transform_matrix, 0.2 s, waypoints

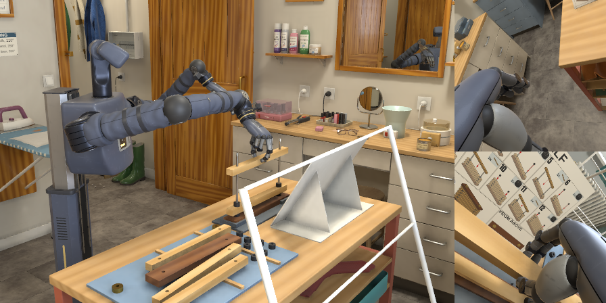R 637 -38 209, -7 -12 -99, 85 -52 0, 22, tips 15 28 124, 22 65 125, 6 65 125, -11 43 56, -22 42 51. L 418 446 278, 0 0 -100, -100 0 0, 96, tips 15 12 123, 21 -106 124, 4 -106 125, -13 -107 122, -28 -104 102. Base. Camera 760 -1720 687, -14 96 -26, 99 14 0
right matrix: 0.517 0.853 -0.071 0.637 0.845 -0.522 -0.118 -0.038 -0.138 0.001 -0.990 0.209; gripper: 0.022; thumb: 0.015 0.028 0.124; index: 0.022 0.065 0.125; middle: 0.006 0.065 0.125; ring: -0.011 0.043 0.056; little: -0.022 0.042 0.051
left matrix: 0.000 -1.000 0.000 0.418 -1.000 0.000 -0.001 0.446 0.001 0.000 -1.000 0.278; gripper: 0.096; thumb: 0.015 0.012 0.123; index: 0.021 -0.106 0.124; middle: 0.004 -0.106 0.125; ring: -0.013 -0.107 0.122; little: -0.028 -0.104 0.102
base: 0.000 0.000 0.000

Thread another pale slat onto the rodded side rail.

right matrix: 0.518 0.852 -0.071 0.636 0.844 -0.523 -0.119 -0.039 -0.139 0.001 -0.990 0.208; gripper: 0.008; thumb: 0.019 0.055 0.114; index: 0.021 0.049 0.120; middle: 0.006 0.052 0.120; little: -0.021 0.042 0.051
left matrix: 0.000 -1.000 0.000 0.417 -1.000 0.000 -0.001 0.446 0.001 0.000 -1.000 0.278
base: 0.000 0.000 -0.001
